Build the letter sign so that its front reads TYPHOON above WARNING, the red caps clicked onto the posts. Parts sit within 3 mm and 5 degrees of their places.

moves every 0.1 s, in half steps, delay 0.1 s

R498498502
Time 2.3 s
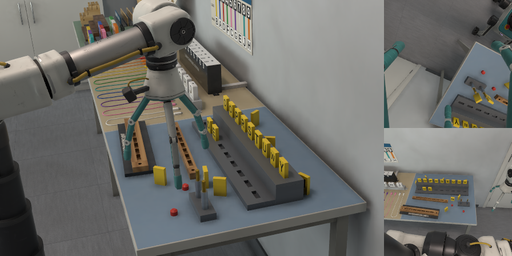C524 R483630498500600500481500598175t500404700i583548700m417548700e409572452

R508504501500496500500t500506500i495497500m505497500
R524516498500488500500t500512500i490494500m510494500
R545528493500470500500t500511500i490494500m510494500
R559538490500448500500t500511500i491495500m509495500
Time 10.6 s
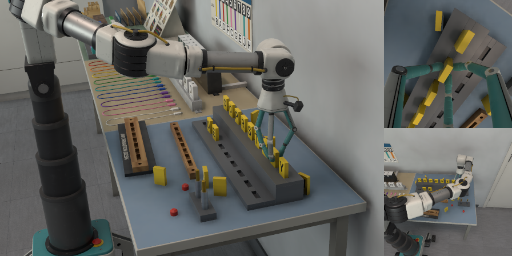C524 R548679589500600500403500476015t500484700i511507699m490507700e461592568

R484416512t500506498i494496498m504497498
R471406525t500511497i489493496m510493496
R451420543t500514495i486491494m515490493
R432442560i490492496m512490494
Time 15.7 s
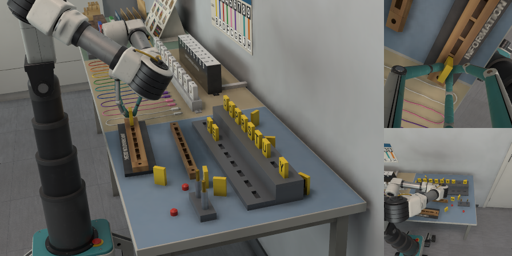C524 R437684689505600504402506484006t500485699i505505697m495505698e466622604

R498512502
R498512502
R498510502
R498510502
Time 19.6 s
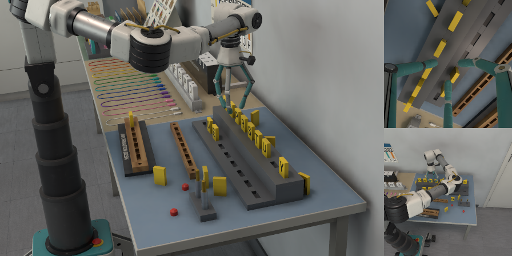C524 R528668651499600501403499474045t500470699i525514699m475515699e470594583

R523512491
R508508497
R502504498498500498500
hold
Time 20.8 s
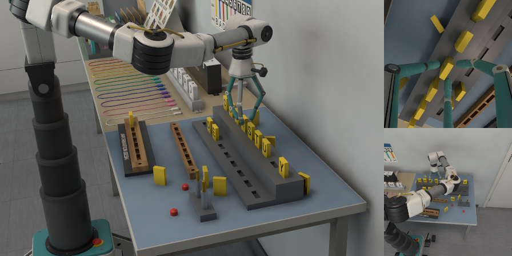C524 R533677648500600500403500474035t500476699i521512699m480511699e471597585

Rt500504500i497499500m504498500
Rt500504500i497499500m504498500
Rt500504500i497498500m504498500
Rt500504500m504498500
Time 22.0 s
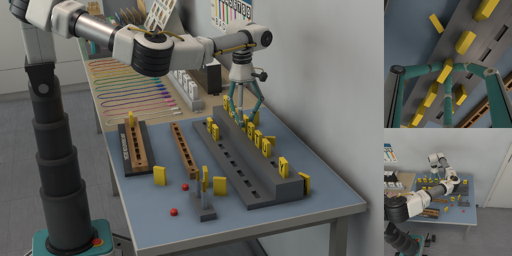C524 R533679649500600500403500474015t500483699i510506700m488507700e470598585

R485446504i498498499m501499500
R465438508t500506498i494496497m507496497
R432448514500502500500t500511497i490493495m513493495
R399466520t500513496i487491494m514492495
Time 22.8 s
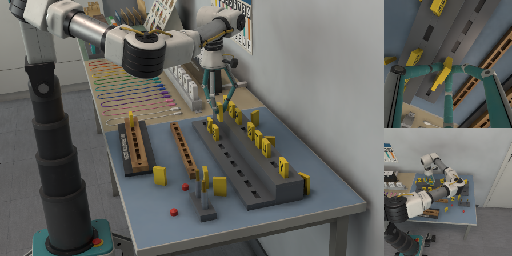C524 R510669654502600500403502476006t500484699i504504699m494504698e466596577

R337504533500504500500
R337506533500504500500
R337506533500504500500i492488495m507491496
R337506533500506498500
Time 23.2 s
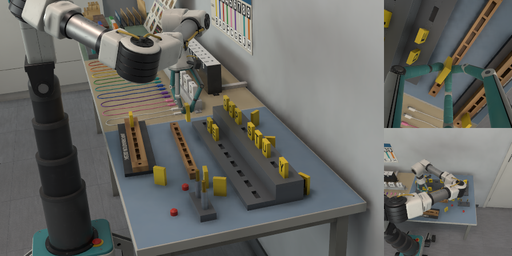C524 R484670659504600500402504479006t500484699i504504698m494504698e463598573

R339506533
R341508532500504498500t500513496i493488495m506492497
R355514531502504500500
R376524526
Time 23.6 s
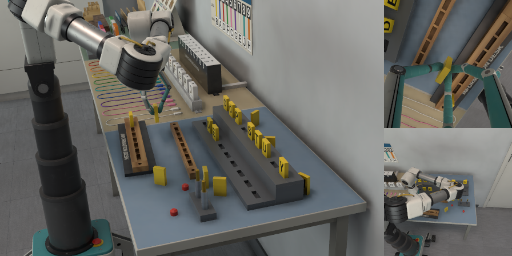C524 R455672665505600500402505482006t500484699i504504698m494503698e463605578

R403536521500502500500
R434546514i493487495m504492497
R459546509
R479538506500500502500
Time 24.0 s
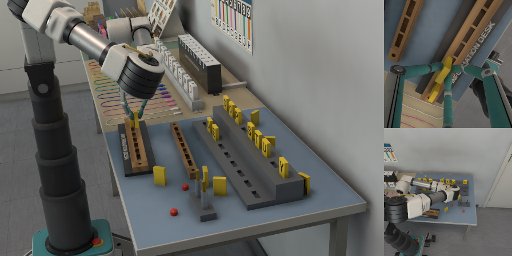C524 R443678668506600500402506482006t500484699i504503698m494503698e462612582

R490524503i494487496
Re497496492
Rm503492498
hold
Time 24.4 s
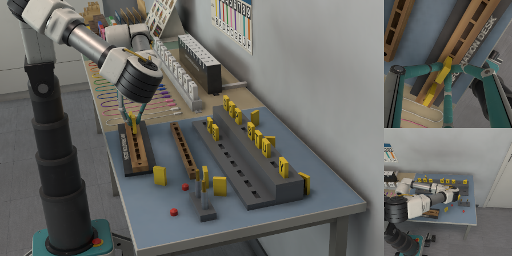C524 R441682668505600500402505482006t500483699i504503699m494503698e461615583

hold
hold
R496498500502500498500
R494500497508498499500
R493502493514496502500
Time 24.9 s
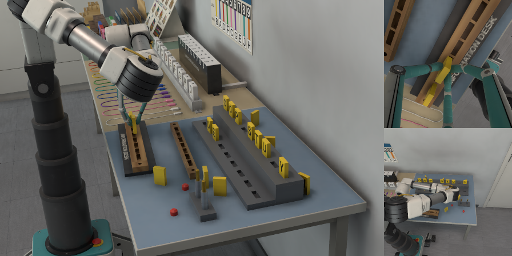C524 R441682668505600502402505482006t500483699i504503699m494503698e461614581

R491502491516496502500t500514495i495488496m503491498
R493504493514496502500
R494506497510498501500
R496508500
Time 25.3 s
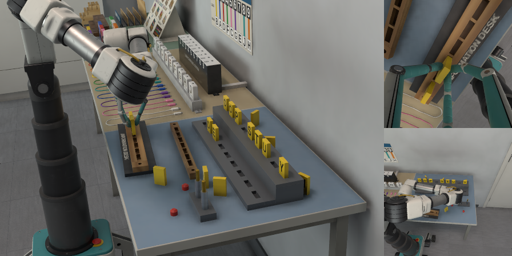C524 R440683667504599510402506481006t500483699i504503699m494503698e457612574

R498510502
R498512502
R498512502
R498512502
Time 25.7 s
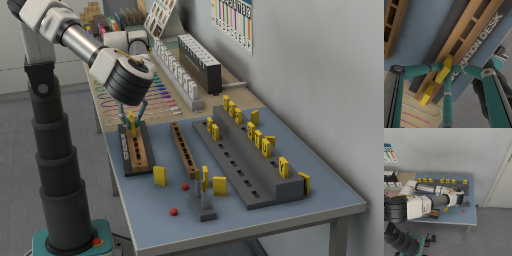C524 R440686667504599511402506481006t500483699i504503699m494503698e455612573

R498510502
R498510502
R498510502
R498510502
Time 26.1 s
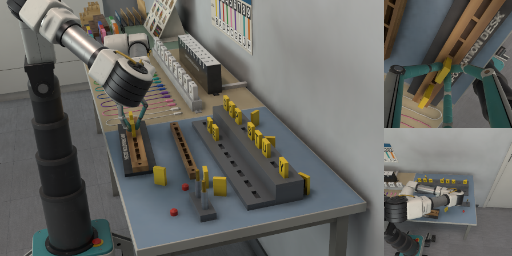C524 R440687667504599511402506481006t500483699i504503699m494503698e455613573

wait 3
R498500502t500508498i497494498m501496499
R498498502t500500501i500500501m500500501
Rt500499500i501500500m499500500
R498498502t500499500i502501500m498501500
Rt500498499i502501499
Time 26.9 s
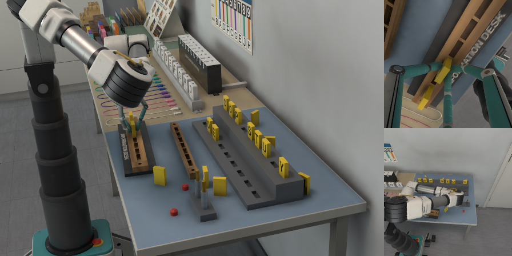C524 R440688667504599511402506481009t500481700i505504699m493503699e455613573

Ri503501500m497501500
Rt500492500i512506501m489506501
R498494502t500487501i518510501m484510501
R498474502i515508500
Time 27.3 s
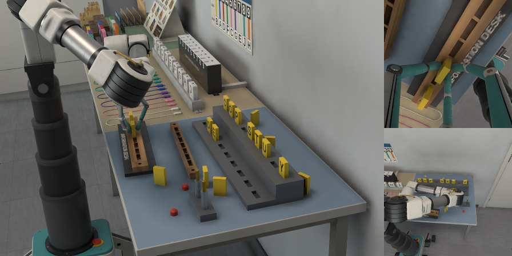C524 R440688667504599511402506481019t500477699i510506699m488506699e455613573

R498452500t500496500m493505500
R503440494t500502500
R510440485t500503500i501501500
R531452459498500500500
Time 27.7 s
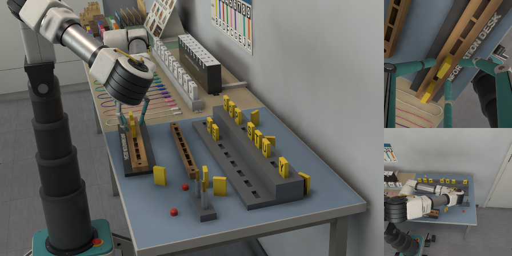C524 R440682667504599511402506481047t500468700i525514699m475515699e456611573

R552466432
R576480406496502500500
R588490389496502502500e428406393
R594496382494504501500
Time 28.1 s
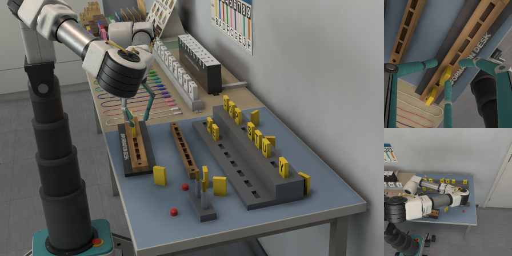C524 R448676657504599510402505481046t500470700i525515699m475515699e452602562

R597498381494504501500
R597502379494504501500
R597502379494502501500
R599504377494502501500
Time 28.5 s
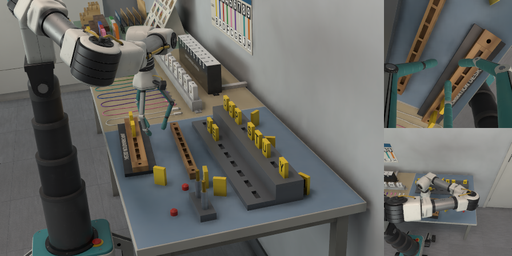C524 R463676637502600507402504483046t500470700i525515699m475515699e440589548

R599504379494504501500
R599504379494504501500
R597506379494504501500
R595510378494504501500
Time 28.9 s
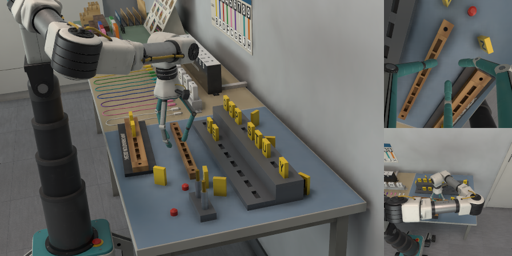C524 R480677617501600504401501484046t500470700i525515699m475515699e432582542

R590514386494502499500
R574518406496502500500
R555520430
R533520458
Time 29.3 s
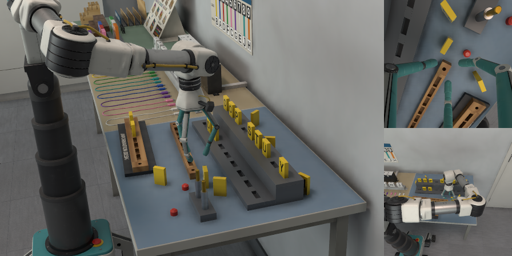C524 R496680596499600501401500486046t500470700i525515699m475515699e430581541

R517516478
R505510493
hold
R498500502
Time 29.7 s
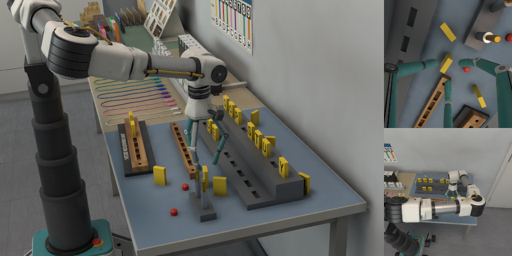C524 R499683591500600501401500486046t500470700i525515699m475515699e431582541

hold
R498498502
hold
R498506502498502500500t500505500i497498500m504498500
R498520502498504500500
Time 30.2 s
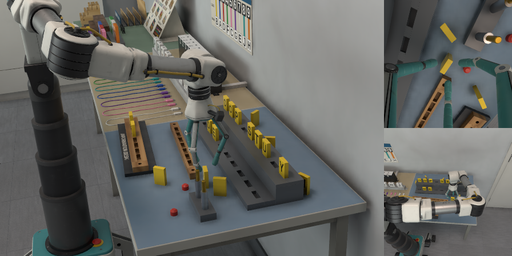C524 R499683591500600500401500486046t500470700i525515699m475515699e431582542

R498534502t500505500i497498500m504498500
R498544502500504500500t500505500i497498500m504498500
R498540502t500505500i497498500m504498500
R498530502t500505500i497498500m504497500
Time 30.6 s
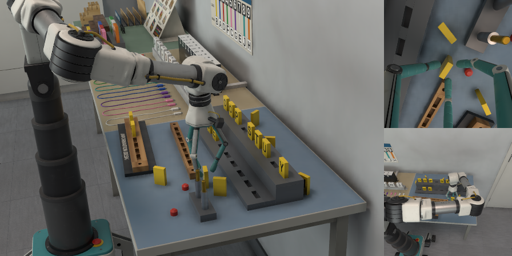C524 R499689591500600500401500488033t500478700i521512699m480512699e432584542

R498518500t500505500i497498500m504497500
Rt500505500i497498500m504498500
Rt500505500i497498500m504498500
R498498504t500505500i497498500m504498500
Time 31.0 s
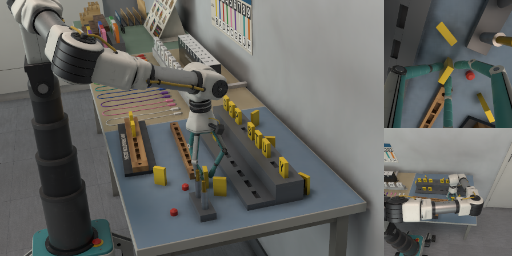C524 R500693591500600500401500489022t500485700i517510699m485509699e433585543

Rt500501500i497498500m504497500
Rt500503499m502498499
Rt500508497i493495497m507495497
Rt500513495i488493495m512492494
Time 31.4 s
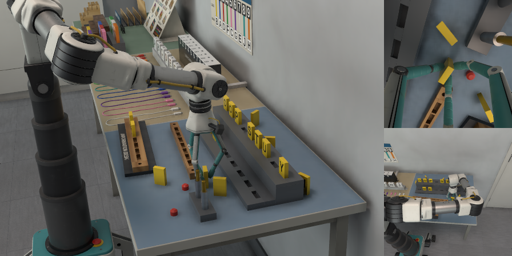C524 R499693591500600500401500489017t500486700i515509699m488508699e433585543

Rt500514495i488492495m513490494
Rt500514495i492492497m509489496
R496488504t500513496i493492497m509491496
R493470505m508491496
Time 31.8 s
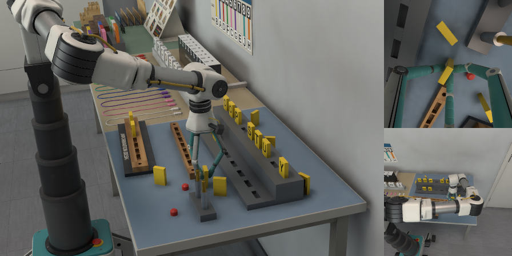C524 R499693591500600500401500489009t500488699i508508697m494508697e433586543

R484456516
R472448529
R456450549500498498500m506490497
R439456569
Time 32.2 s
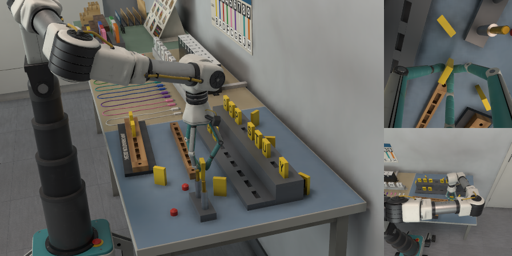C524 R497686594500600500401500489008t500488699i507507697m495508697e432583542

R421464589500498498500
R407472604500498498500e507498505
R398480613500496498500i495492497m505489496e515508510
R396484617500496498500e526514517
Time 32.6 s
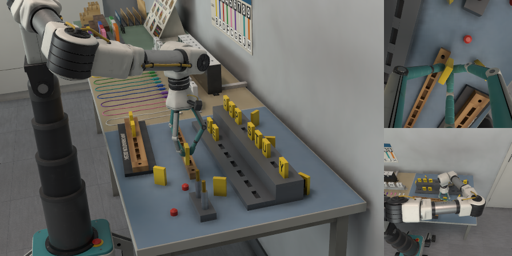C524 R483681611502600500401502487008t500488699i507507697m495508697e432582542

R393488618500496498500
R393488618500496498500
R391492620500496498500
R393492620500496498500
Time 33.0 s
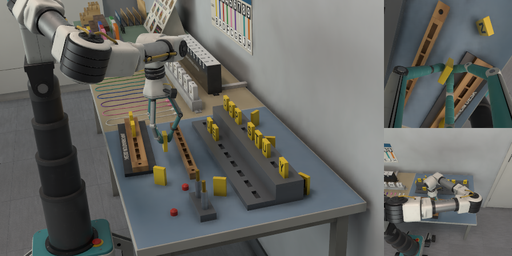C524 R468679628504600500401504485008t500487699i507507697m495507697e437586546

R395494621500496498500m504488496
R398498617
R407504604502498498500
R426512582i496491498m504488497e542560573
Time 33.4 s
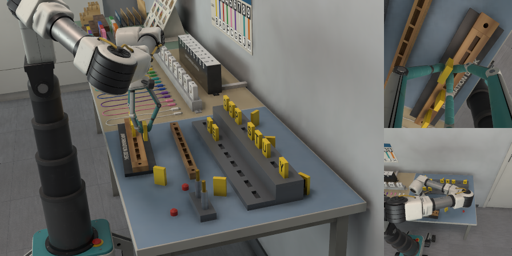C524 R451679648505600500402505483008t500487699i507507697m495507697e449598558

R447516554e526538551
R470516533e511524527
R484512516e501512512
hold
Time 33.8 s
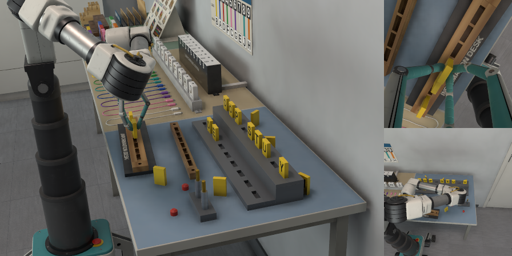C524 R443682657505600501402505483008t500487699i507507697m495507697e455607569

hold
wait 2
R496500502500500498500
R494504503499500494500
R492508503499500492500t500514495i497491498m503488497
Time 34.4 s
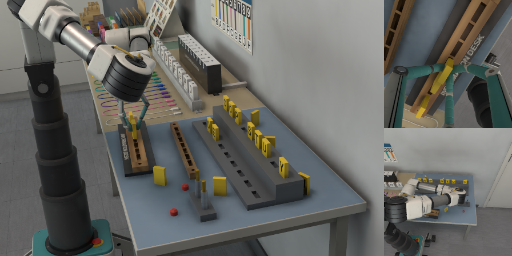C524 R443682657505600501402505483008t500487699i507507697m495507697e455608570

R494510503
R496512504500500496500
R498512502
R498512502
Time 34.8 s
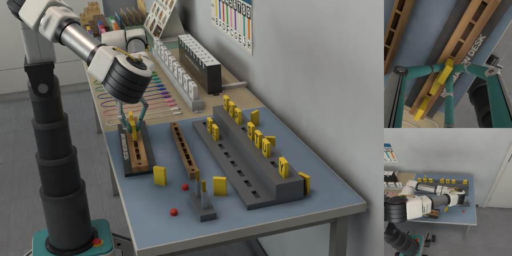C524 R443684658509600501402509483008t500487699i507506697m495506697e455610571

R498510502
R498510502
R498510502
R498510502i498491498m502488498
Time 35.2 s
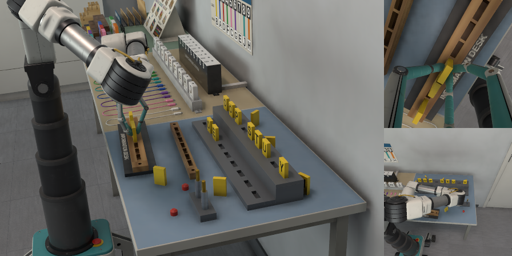C524 R443686658509600501402509483008t500487699i507506697m495506697e454611571

R498512502
R498510502
hold
hold
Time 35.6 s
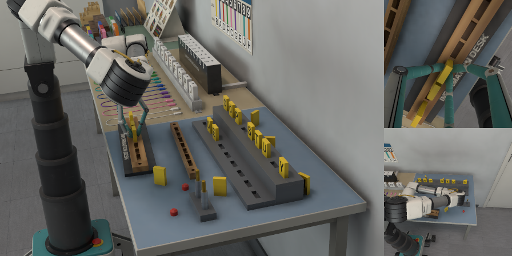C524 R443688658509600501402509483008t500486699i507506697m494506698e454611571

hold
R498500502t500508498i499496499m501494499
R498498502t500501500i500500501m500500501
Rt500499500i501500500m499500500
Rt500498500i502500500m498501500
Ri502501500m497501500
Rt500498500i503501500m497501500
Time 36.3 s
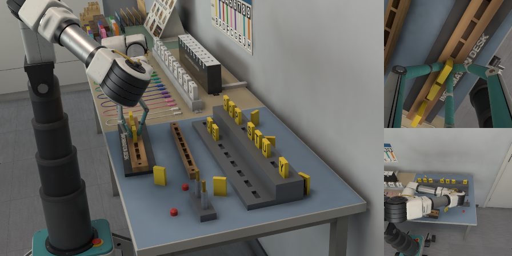C524 R443688658509600501402509483012t500484700i509507698m493508698e454611571

Rt500492500i509504501m490504501
R498494500t500487499i515507501m485506501
R498476500m486506501
R498454500t500495500i507503501
